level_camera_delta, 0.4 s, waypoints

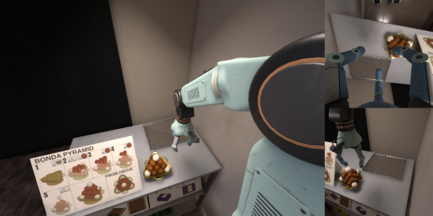R 86 484 380, 1 100 0, -100 1 6, 69, tips 0 -43 146, 37 21 146, -37 21 146. Base. Camera 739, 0 59 81, 100 0 0

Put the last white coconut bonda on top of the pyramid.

done
